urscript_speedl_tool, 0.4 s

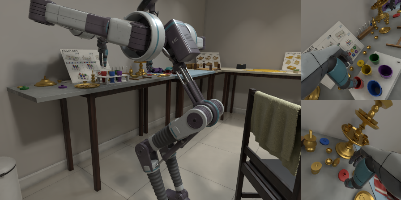R -5 153 2062, 0 100 2, -31 -2 95, 60, tips 21 18 153, 34 98 154, 9 98 155. L -368 77 1507, -1 100 2, 41 2 -91, 59, tips 21 -18 153, 34 -98 155, 9 -97 154. Base. Camera 1047, 0 24 97, 100 0 0

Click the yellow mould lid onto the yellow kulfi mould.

speedl(in_tool([0.000, 0.000, 0.000, 0.00, 0.00, 0.00]), a=5) # right
rq_move(126) # right
set_thumb([0.000, 0.000, 0.000]) # right
set_index([0.000, 0.000, 0.000]) # right
set_middle([0.000, 0.000, 0.000]) # right
speedl(in_tool([0.041, -0.136, 0.050, 0.00, 0.02, 0.68]), a=5) # left
rq_move(126) # left
set_thumb([0.000, 0.000, 0.000]) # left
set_index([0.000, 0.000, 0.000]) # left
set_middle([0.000, 0.000, 0.000]) # left
set_base([0.000, 0.000, 0.000])
